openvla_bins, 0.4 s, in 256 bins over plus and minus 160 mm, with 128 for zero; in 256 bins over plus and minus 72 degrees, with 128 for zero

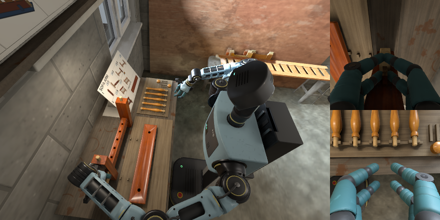R 94 -117 1175, -49 48 73, 12 -79 60, 19, tips 18 -18 131, 19 18 131, -19 17 131, -19 -17 131. L -297 335 748, -2 49 87, -99 -11 5, 0, tips 19 3 130, 19 -7 130, -19 -9 130, -19 9 130. Base. Camera 1742, 5 -60 -80

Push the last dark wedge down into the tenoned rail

128 128 128 128 128 128 44 128 128 128 128 128 128 128 128 128 128 128 128 128 128 130 128 128 128 0 128 128 128 128 128 128 128 128 128 128 128 128 128 128 128
